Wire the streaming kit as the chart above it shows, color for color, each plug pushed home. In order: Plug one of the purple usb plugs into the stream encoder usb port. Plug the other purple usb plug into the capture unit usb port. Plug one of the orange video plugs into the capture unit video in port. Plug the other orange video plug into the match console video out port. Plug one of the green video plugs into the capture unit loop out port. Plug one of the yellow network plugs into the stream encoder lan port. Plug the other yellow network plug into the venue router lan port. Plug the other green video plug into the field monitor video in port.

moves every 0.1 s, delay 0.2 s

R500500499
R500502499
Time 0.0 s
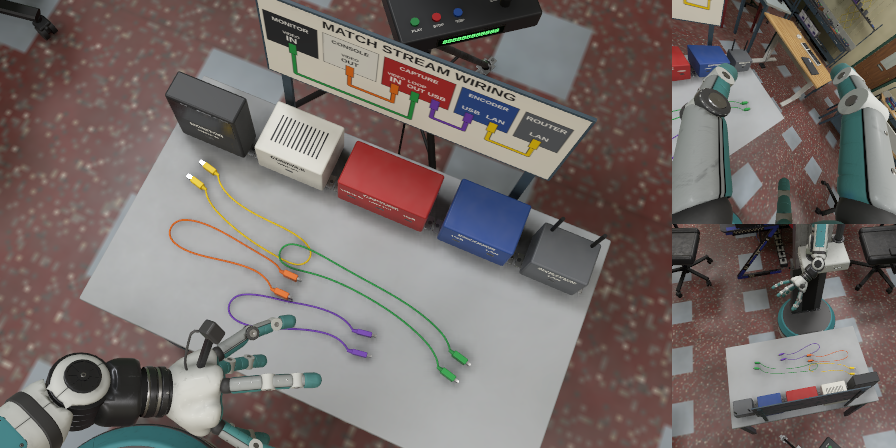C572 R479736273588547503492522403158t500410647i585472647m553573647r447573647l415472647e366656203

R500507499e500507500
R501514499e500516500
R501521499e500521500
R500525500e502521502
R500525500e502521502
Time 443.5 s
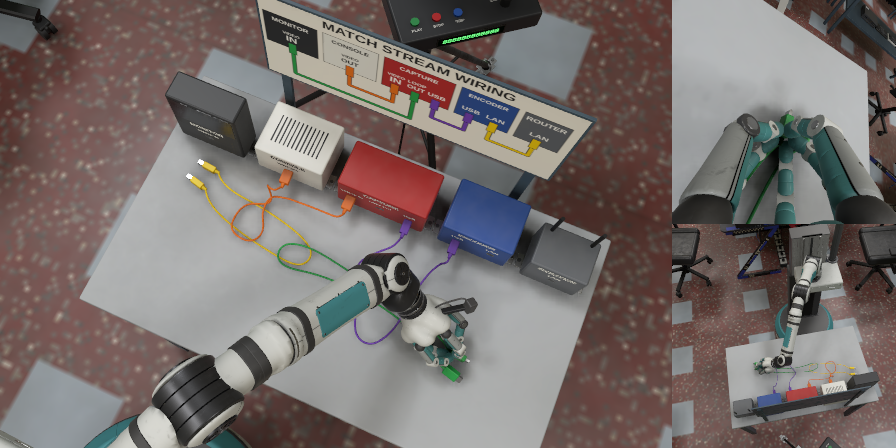C572 R552844299554572456423521439012t500486645i512496643m508511644r494513644l487494645e449748270

R499483499i496501499m497496498r502493497l506504497
R499481499t500505498i495502498m496495497r503491496l507504496
R499480500t500506497i494502497m495494496r503490495l509505495
R499481499t500507496i493502496m494493495r504489494l510505494
R499487499t500505497i495502497m495494496r503491495l508505495
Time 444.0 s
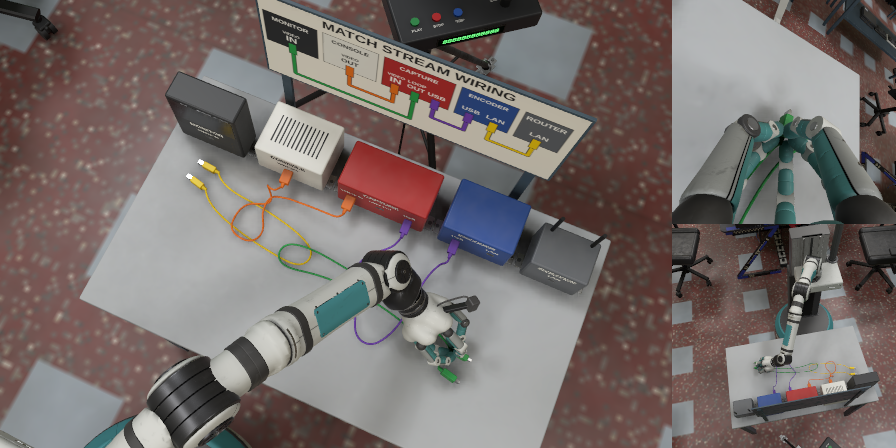C572 R552836299554572457423521439010t500487645i510496643m508510644r494513645l488494645e448744269

Rt500502499i499500500m498498499r500495498l504503498
hold
hold
Rt500504498i497501498m497497498r501493497l505504497
Rt500505498i496502497m496496497r502492496l507504496
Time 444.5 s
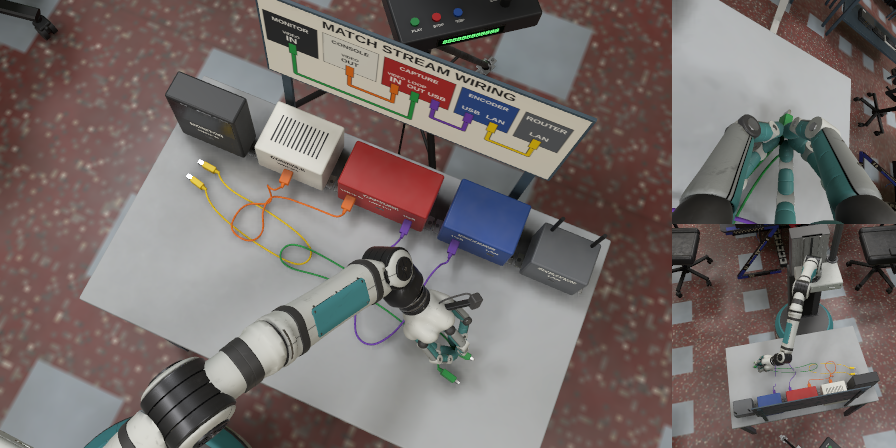C572 R552833299554572457423521440011t500487645i510496644m508510644r494513645l488494645e447742269

R498498500m496495497
hold
Ri496501498r503491496
hold
hold
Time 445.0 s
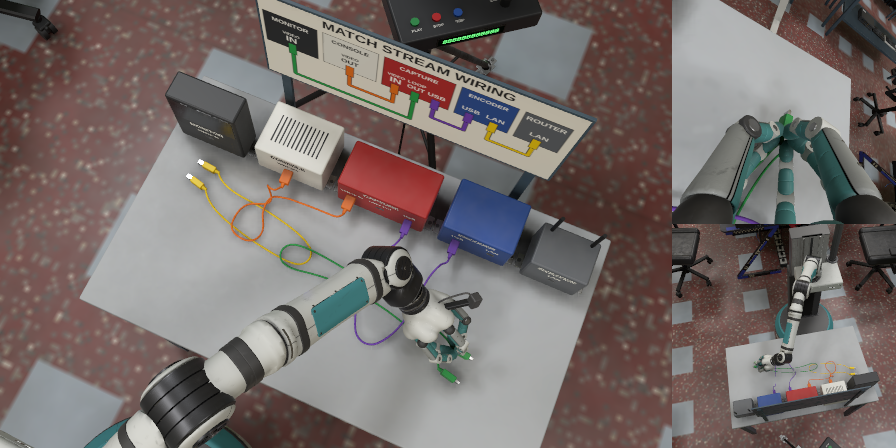C572 R552833300554572457423521440010t500487645i510497643m507510644r494513645l488494645e447742269

R497489502503497498500
R494479505507493497500
R490474509511490496500t500506497i495502497m495494496r503491495l508505495
R486479512514487496500
R483484517517485496500t500505497i496502498m496495497l507505496
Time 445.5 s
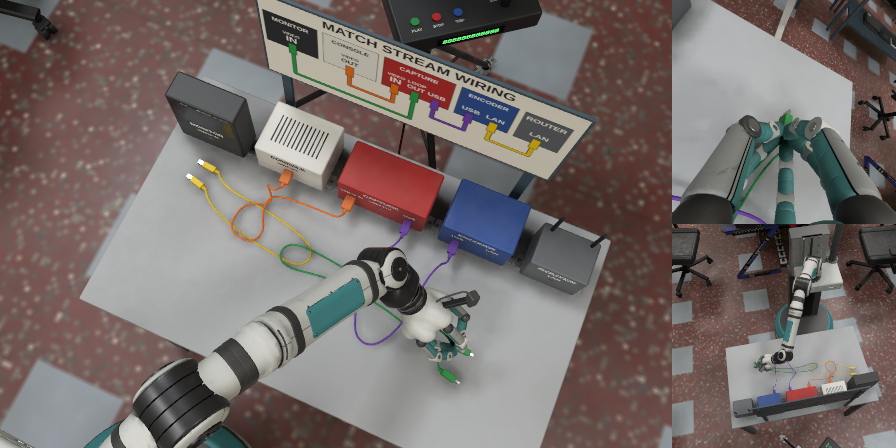C572 R550828302559573465428528436010t500487645i510497643m508510644r495512645l488494645e443731265

R480487521519484497500t500503499i499501500m498498499r501494498l504504498
R479490523521484498500
R478493524522485500500r501494497l505504497
R478497525522485503500t500505497i497501498m497496497r502492496l506504496
R479499526522485505500t500506497i495502497m496494496r503491495l508505495
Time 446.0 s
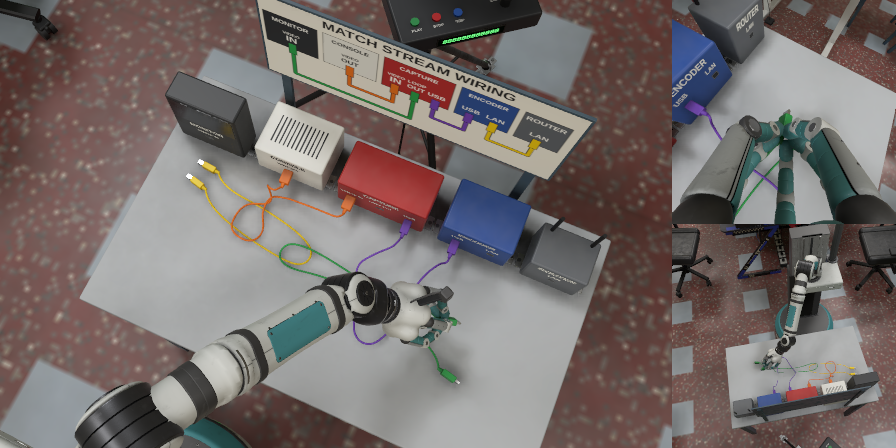C572 R541821313567573507449554433010t500487646i510497644m508510645r494513646l488494645e434714256

R481500523519486506500t500504497i497501498m496496497r502492496l506504496
R483502521517488506500t500504498i498501499m497497498r501493497l505504497
R482504524519487508500
R479506527522485510500
R478509529522484513500
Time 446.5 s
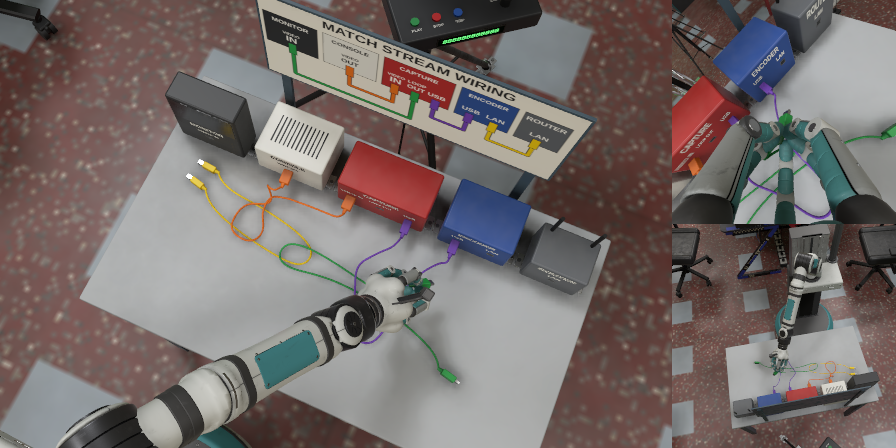C572 R530821328554569548458572444010t500487645i510497644m508510645r495513646l488494645e434712252

R480511530521483514500
R481513531520482515500
R483515531519481515500
R486518529518481514500t500503498m498497498r501494497
R489520526515483512500t500503499i499500500l504503498
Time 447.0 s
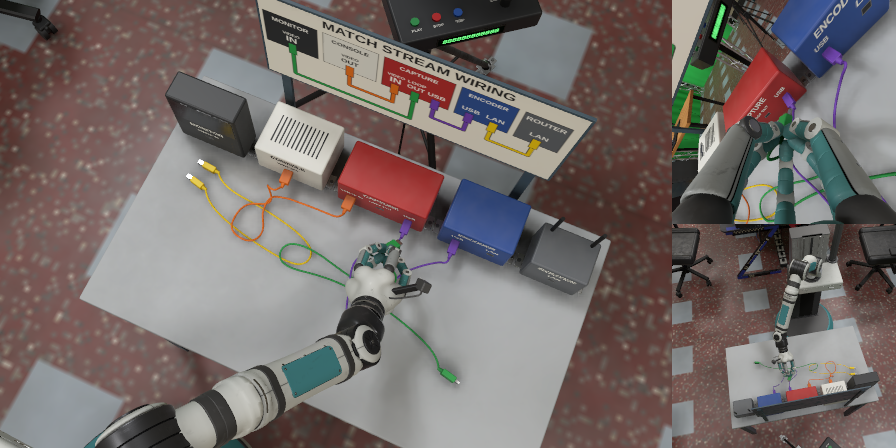C572 R518826345518553583454579460010t500487646i510497644m508510645r494513646l488494645e446725254

R493518521510489507500m498497499r501494498
R497514515505495502500i498501499m497497498r501493497l505504497
R499507507t500502499i500501500m498498499r500495498l503503498
R499502502m499499499l503503499
R499500500500500500500i501500501m499499500r499496499l502503499
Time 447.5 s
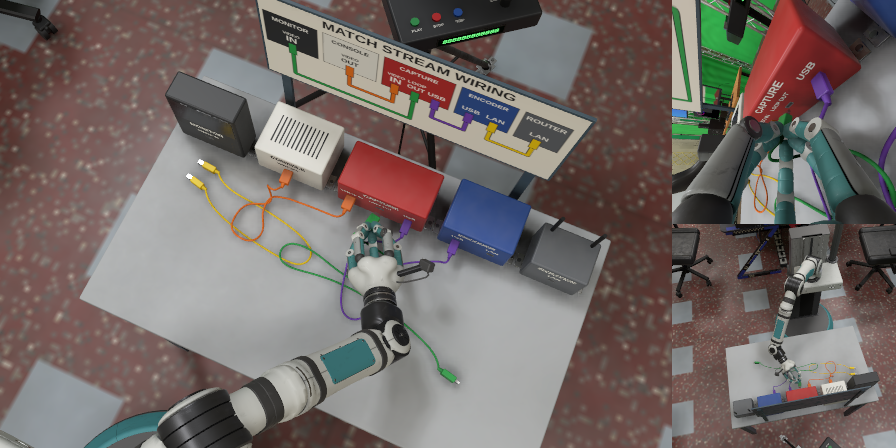C572 R514835357493537592451579464010t500487646i510497644m508510645r494513646l488494646e454742259

Rt500501499i501499501
Ri502499501m499500500r499496499l501502499
Rt500501500m500501500r499497499
R501500501500499500500
R503500502499498501500
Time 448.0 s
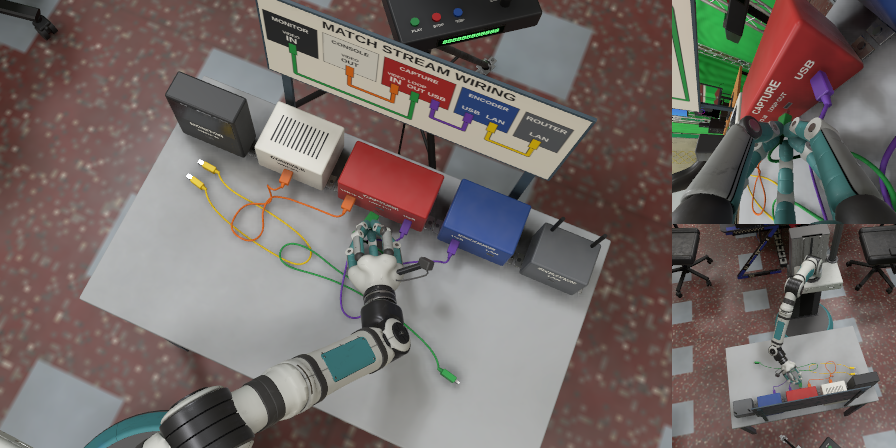C572 R514835357493537592451579464012t500486646i511496645m508511646r494513646l487494646e454742260

R503500503l501502499
R503499503501499500500
R502500503i502499501
R501500503
R501499503500500499500
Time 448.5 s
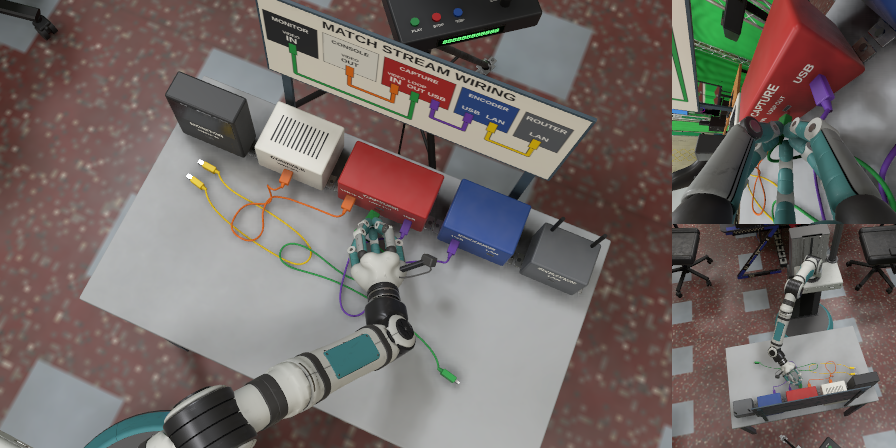C572 R515835359491537592451579463012t500487647i510497645m508512646r493513646l487494646e455745260

R501499502501500499500
hold
R501500501
hold
R501499500
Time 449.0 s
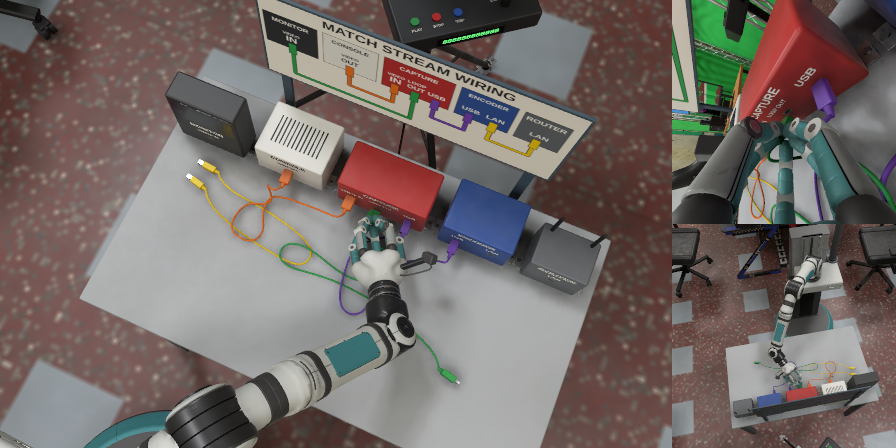C572 R515836360491537593451579464012t500487647i510497645m508512646r494513646l487494646e455746261

hold
R499498498
R498498496503498499500
R499496495508495496500
R500496494513493494500
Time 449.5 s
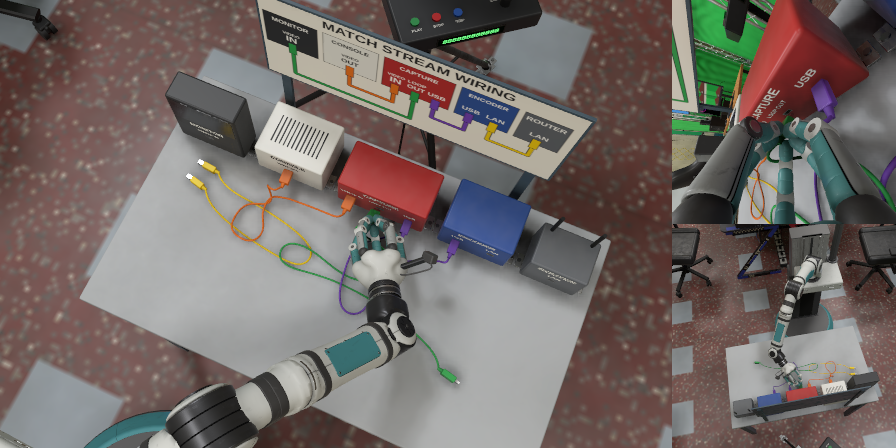C572 R515835359491537593452580464012t500487647i510497645m508512646r494513646l487494646e455746260

R502496495516492493500
R503497497517491494500r499497500l501502500
R504498499515491495500
R503500500512492496500
R502499500507495497500l502502499
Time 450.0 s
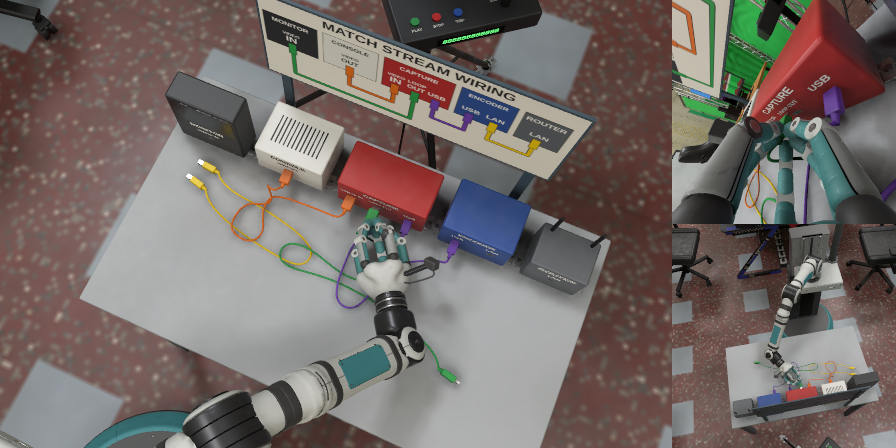C572 R516834358481515597464591479013t500487647i511497645m508512646r493514647l486494647e461760259

Rm500499500
R499498499501500500500
hold
hold
R500499501
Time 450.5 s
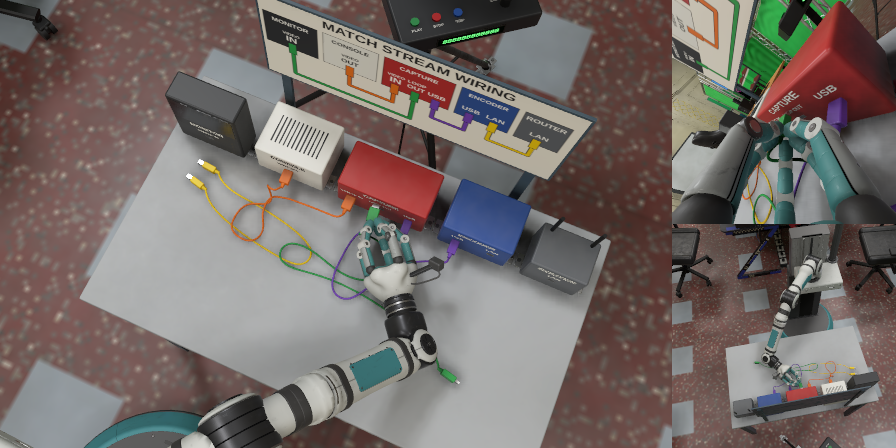C572 R516834358475507597468594485013t500487647i511496645m508511646r493514647l486494647e462765259

R500499501501500500500
R500499501501501500500
R500499501500503500500
R499498500500508500500
R498498500500514500500
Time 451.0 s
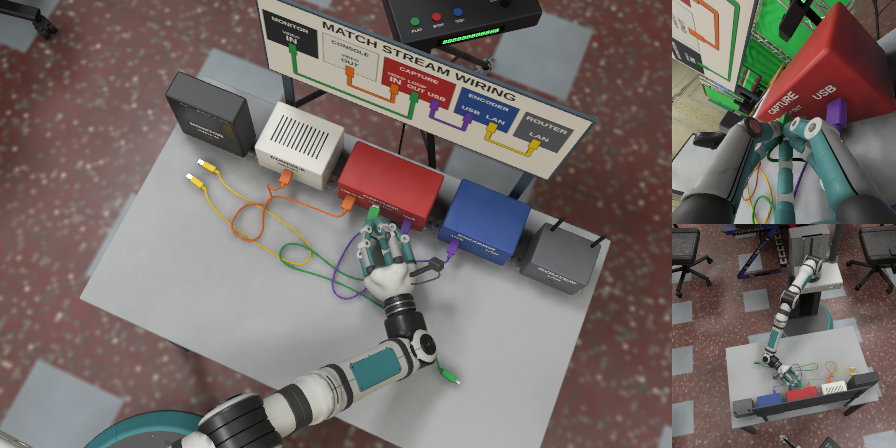C572 R517834358477506597468594487012t500487647i511496645m508511646r493514647l486494647e462765259

R497498499499517500500
R497499498499519500500t500498500i503499501m500501500r499498499l500501499
R497499499499519500500i503499501r499498499l500502499
R497498499499516499500m500501501l500502499
Ri501500501r499497499
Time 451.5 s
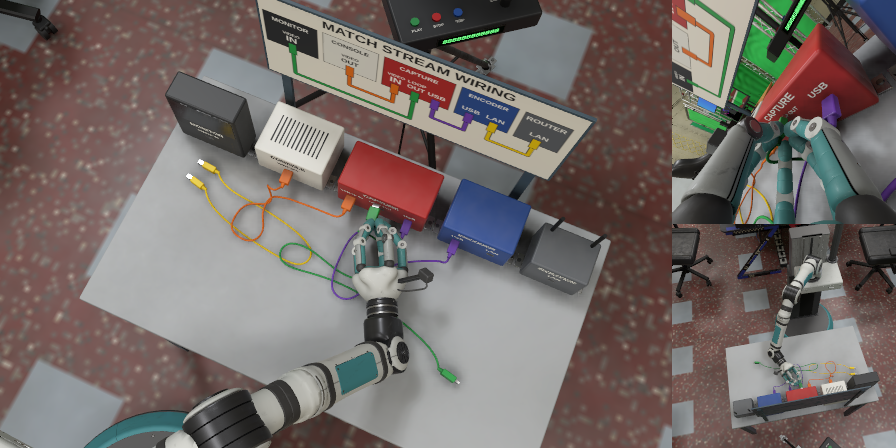C572 R517834358503507600465594495013t500486646i513496646m508511646r492514647l485494647e457751261

R499499500499503500500l501503499
hold
R499499501500500500500r499497499
Rl502504499
R499499499r499496499
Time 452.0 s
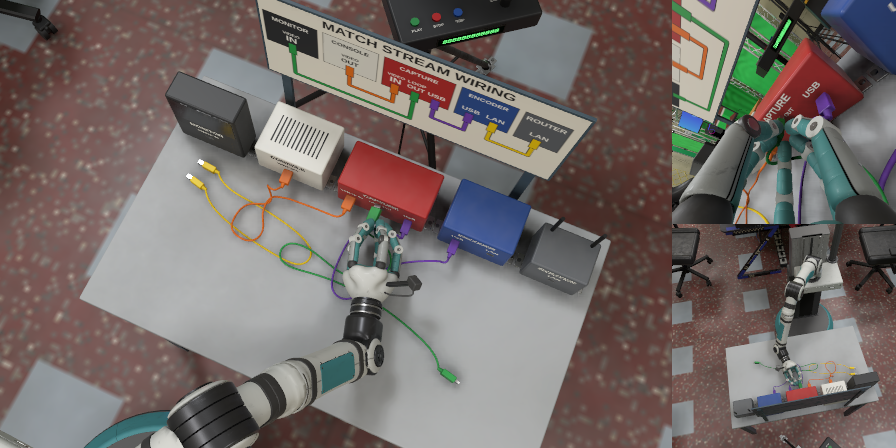C572 R517834357514508599465594497015t500485647i515495647m509512647r491513647l484494647e455748262

Rl503504499
Rl503504498
hold
Rl503504498
Rr498495499
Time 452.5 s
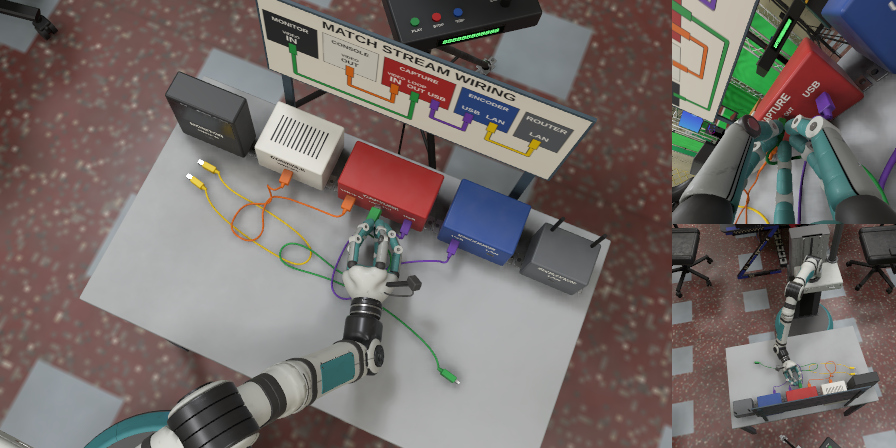C572 R516834357514508599465594497014t500485647i515495647m508512647r492513647l485494647e455748262

Rl504505498
hold
R499498500500501500500l504505497
R498498500500509500500
R497497500499517500500r498495499l504505497
R497497501499514500500
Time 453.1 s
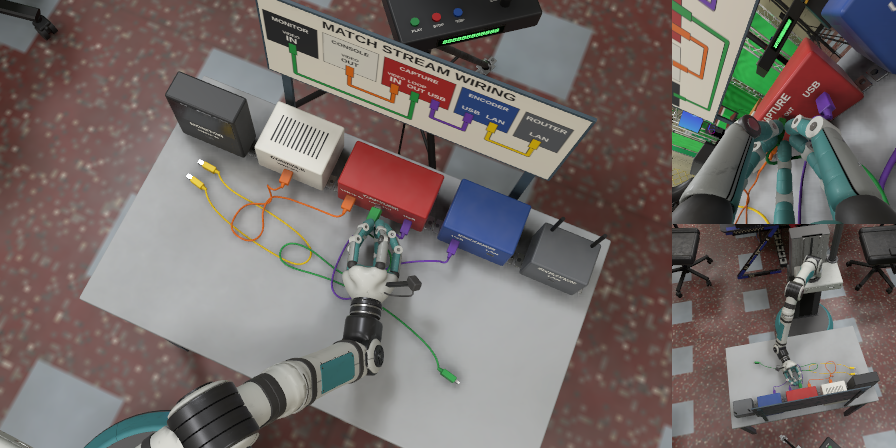C572 R517833357516508598465594498014t500485647i515495647m508512647r492513647l485495647e454746262

R499498501r498495499l505506497
R500499501500502499500
Rr497495499l506506496
hold
hold
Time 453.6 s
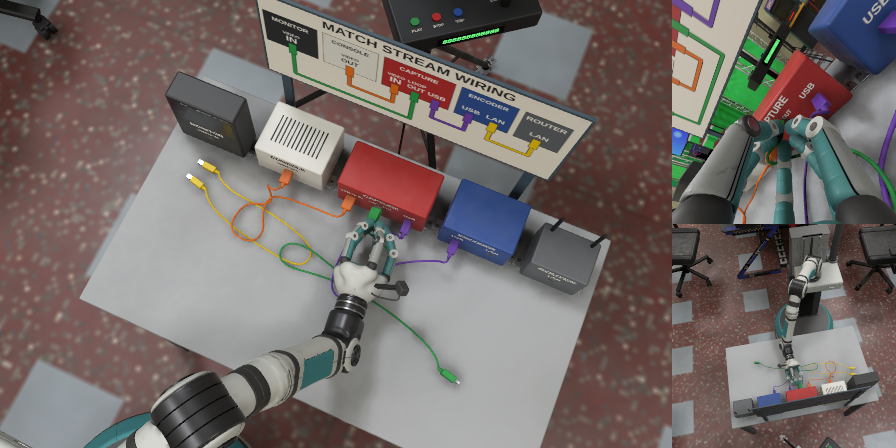C572 R516833357531509595466594502014t500485647i515495647m508512647r492513647l484494647e451742264

R500499499500500500500l506507496
R499499497500500501500
R499500496500501507500
R498501497499501514500r496494499l507507496
R498502498499501519500
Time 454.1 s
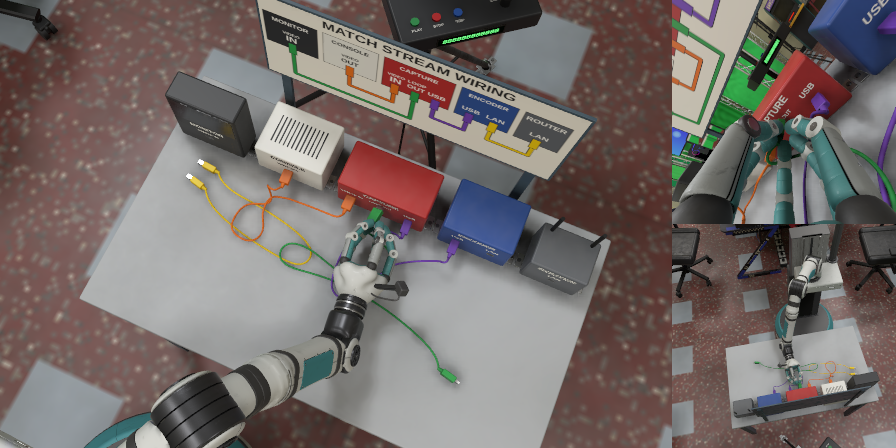C572 R516833356531510595464593502014t500485647i515495647m508512647r492512646l485494647e451742264

R499503498499502520500l507508495
R500504499500503519500
R500504499500504517500
R499503499500503512500l507508495
R499501499500501506500
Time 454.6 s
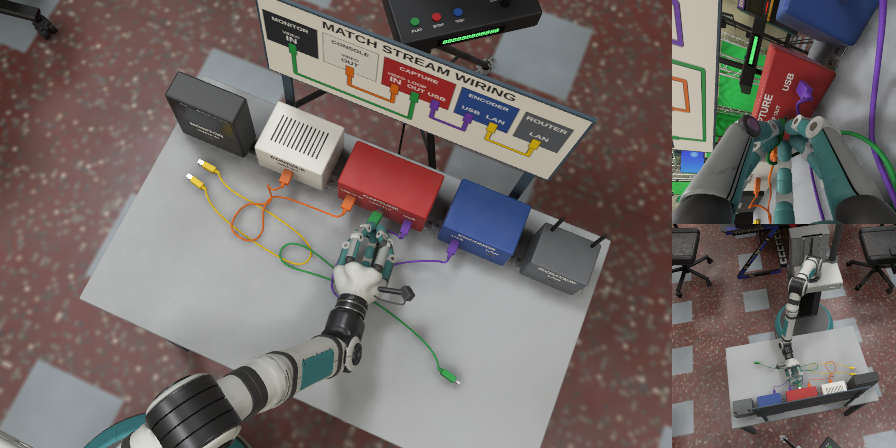C572 R516836356529521593435576504014t500485647i515495647m508512647r492512647l485494647e450739263

R499500500r495494499l508508495
Rl508509494
hold
hold
hold
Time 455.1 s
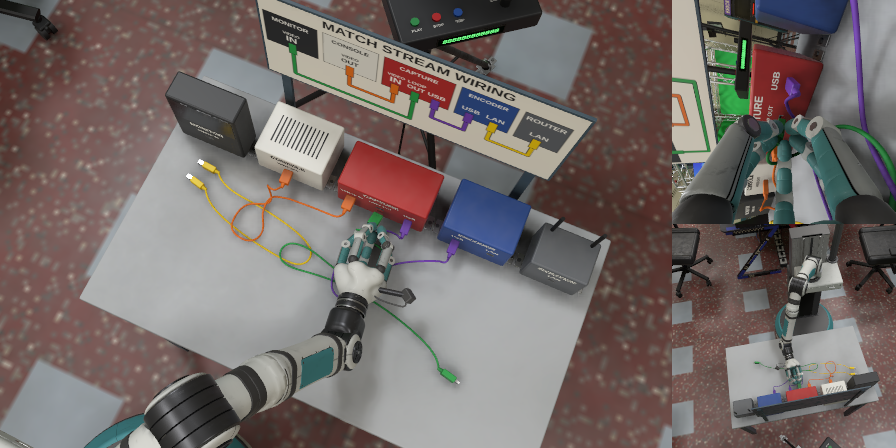C572 R516837356529523593429571505014t500485647i515495647m508512647r492512647l485495647e450739263

R502499500502494500500
R505500501502488501500r494494499l509509494
R505501501501490501500
R502499501
R499498502l509510493
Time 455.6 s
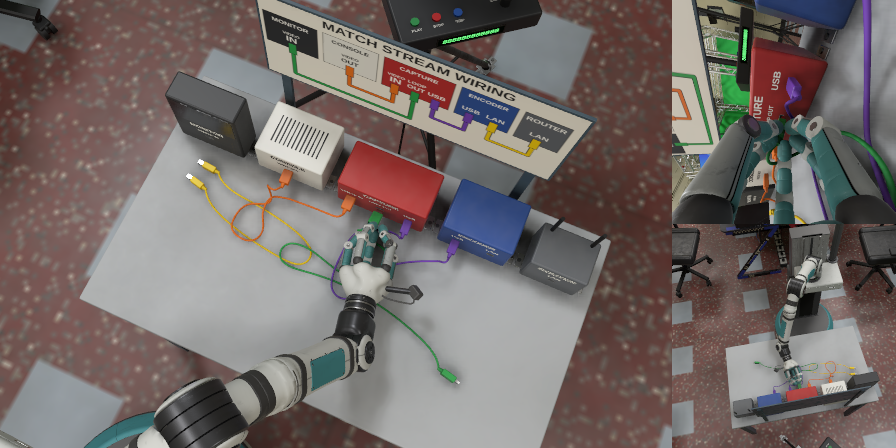C572 R517837356518522596429570498014t500485647i515495647m508512647r492513647l485495647e453743262

R500498502
R500499503r494493499
R501499503
hold
Rl510510493
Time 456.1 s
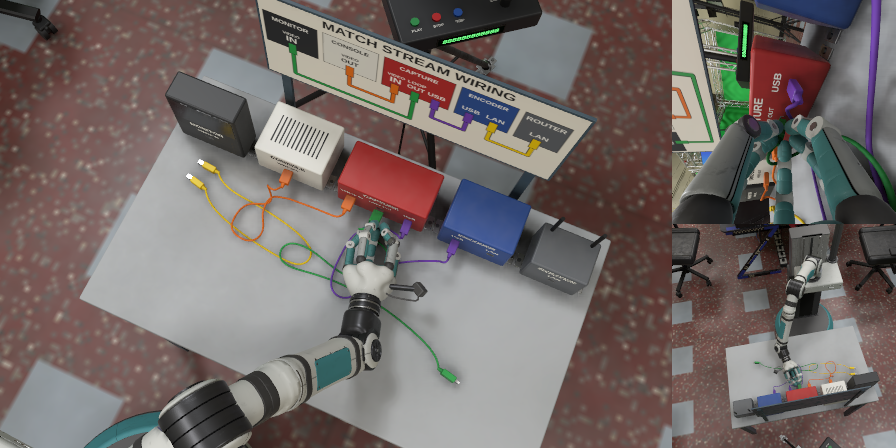C572 R517837357517522596429570497014t500485647i515495647m508512647r492513646l485495647e453744262

hold
Rr494492499
R500500502500501500500
R499500502497505500500l511510493
R498499502493509499500
R497498502491511499500r493492499l511510492
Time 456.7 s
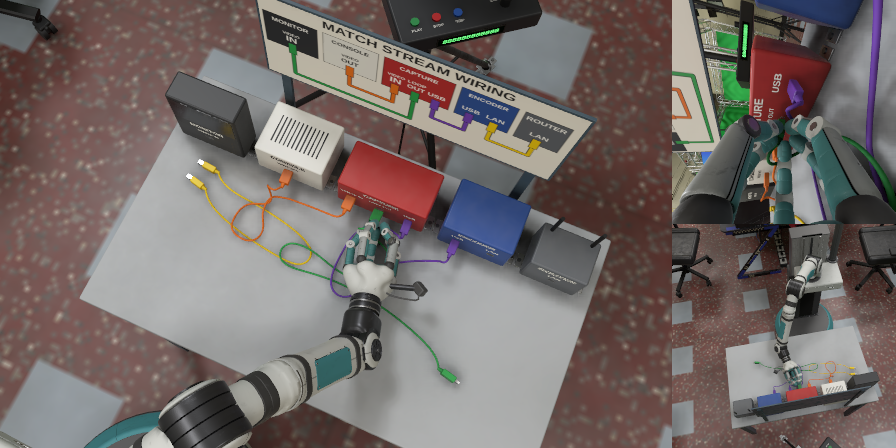C572 R517837357520523595428570498014t500485647i515495647m508512647r492513647l485495647e453743262

R497499502491511499500
R497501503491510500500r493491499l512511492
R498501503492510500500
R498500503492509499500
R499501503493508499500l513512491
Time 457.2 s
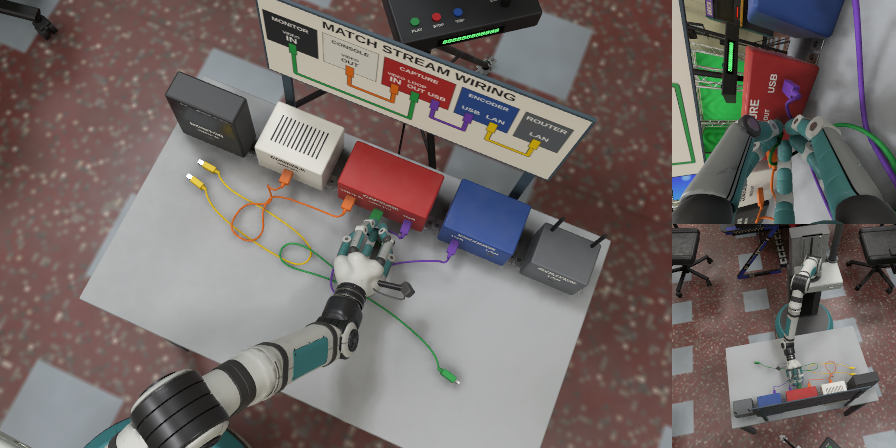C572 R516837357536536586429570501014t500485647i514495647m508512647r493513647l484494647e445734265

R499501502496505500500r491491499
hold
Rr490490498l514513491
R501501501l514513490
hold
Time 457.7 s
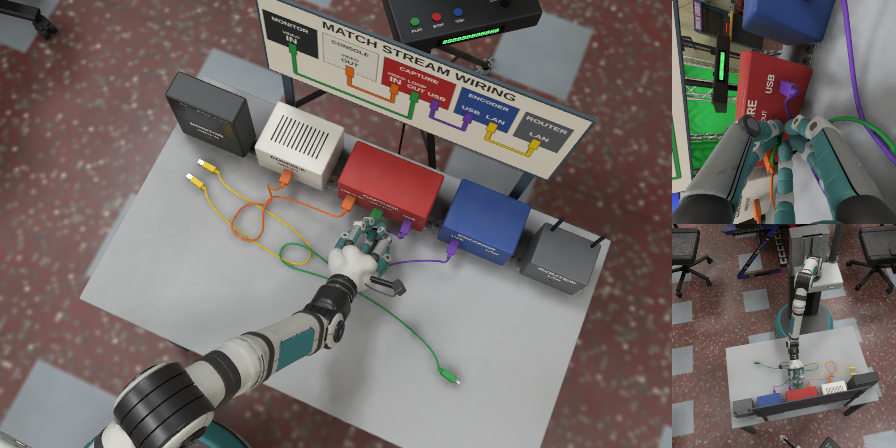C572 R516837357542540582430571502014t500485647i514495647m508512647r493514647l484494647e442731266

Rr490489497
Rl515514490
R501502501r489488497l515514489
R501503502500501500500
R501504502501501499500l516514489
R501505503r489487497l516515489
hold
Rr489486497
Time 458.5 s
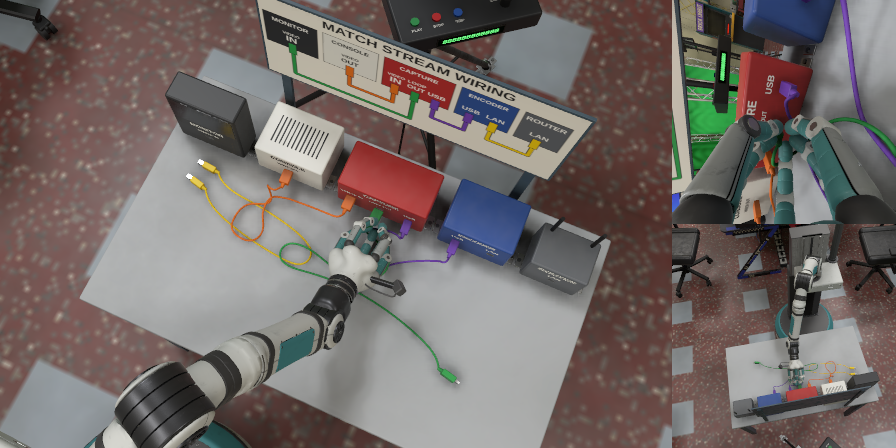C572 R516838358543538582431572503015t500485647i514495647m508512647r492514647l484494647e443733267

R501501502r489485496l516516488
Rr488485496l517517488
Rr488484496
Rl517517487
R501501501499500500500t500498500i502499500m502501500r487485496l515517488
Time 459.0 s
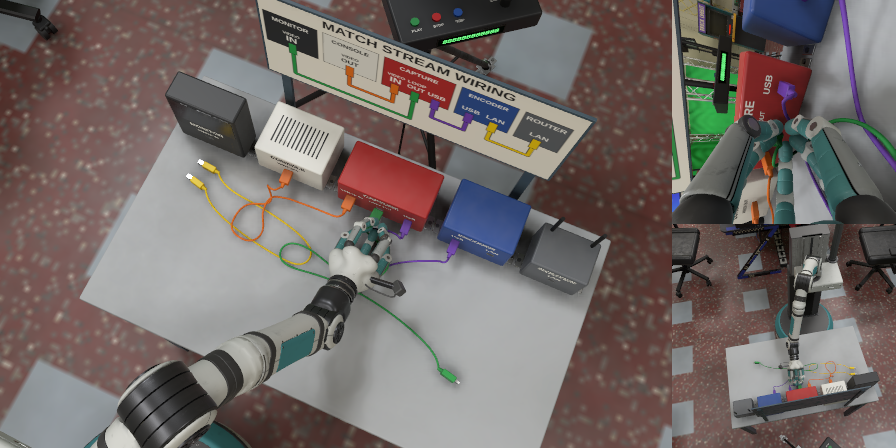C572 R516838358543538582431572503015t500485647i514495647m508512647r492515647l485493647e443733267

R500500500499499497500m502502500r486485495l514517487
R500499498499497494500m501501500
R500499497498495489500t500496500i504499500m503504500r485487495l511517488
R499498496498493485500t500499500i502500500m501502500r487486495l513517487
R498498496497492483500t500496500i504499500m503504500r486488495l510516488
R496498496497492482500t500499500i502499500m501502500r489486494
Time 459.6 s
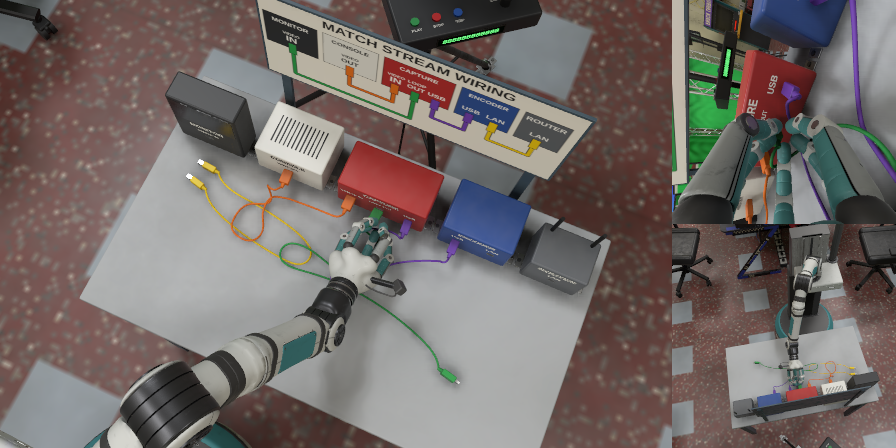C572 R517838357543534584440580498022t500481647i517494647m511515647r487516647l484494646e444734266

R495499497496492482500t500498500r492486494l507515491
R495499499497492483500t500501500i499500500m500499500r503499499l497499503
R495499501497494483500t500504499i495502498m497495498r512504500l493490508
R495501501497496484500t500507497i491503495m494492495r516503498l495489506
R495501502497496485500t500501500i499500500m499500500r508507501l491491507
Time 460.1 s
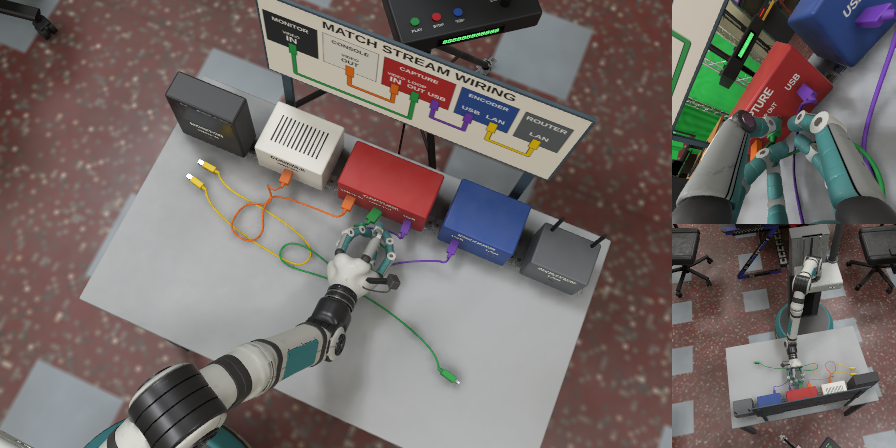C572 R515837357540526588469594486027t500480647i519494647m512516647r477509645l492505638e446736266

R497501502499497486500t500501501i499500502m500500502r504502502l495496505
R498500501501498490500t500501502m501501503r501501503l497499504
R499501500503499495500t500504501i497501501m499498501r502499501l501500502
R500500499504500498500i496501500m498497500r503496500l503501501
R500500500503500499500t500504500i496502500m497496500r503496500l504501500
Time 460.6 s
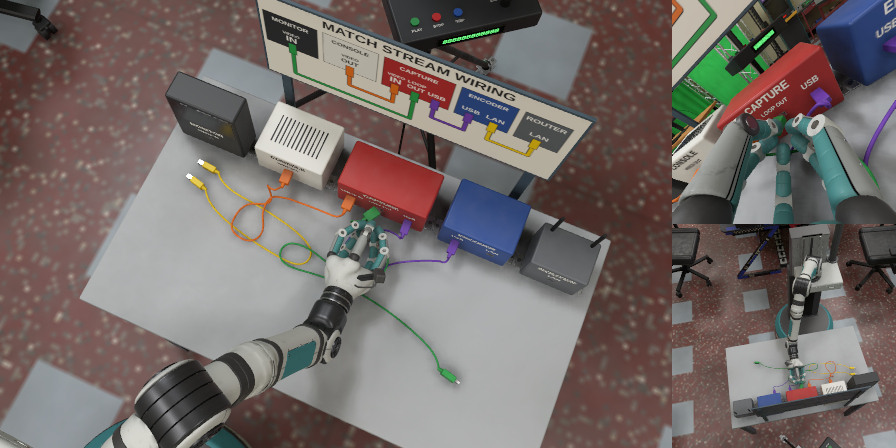C572 R513838358540518590493598483018t500484647i515495647m510513647r489515647l485496646e447740268

R500499501502500499500r503496500
R500499501t500502499i497501499m499498499r501498499l502500499
R500499500501500500500t500501500i498500500m499499500r502498500l501500500
Rr502498500l501500500
Rt500501500i499500499l502500500
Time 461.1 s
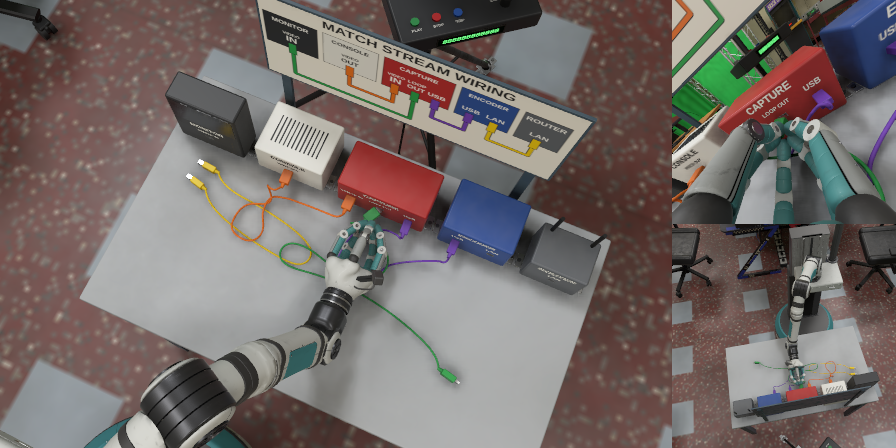C572 R513838358540514590495599487009t500488647i512496647m507510647r492511647l488497646e448742268

hold
hold
R502499499499499501500
R503499498499498501500
R505498498498497501500
